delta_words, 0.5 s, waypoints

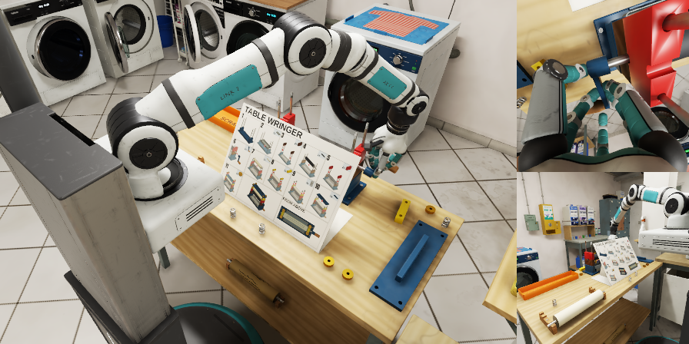R 369 753 874, -11 99 10, 37 -5 93, 63, tips 0 -45 147, 10 -3 149, 6 9 149, -37 51 147, -11 -3 149. Base. Camera 879, 0 67 75, 100 1 0

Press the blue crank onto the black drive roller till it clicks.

R left 2 down 1 away 2 tipaway 3 cw 1 tipleft 4 close 15t500500498i488504493m495491495r501499500l507500495 B500500500
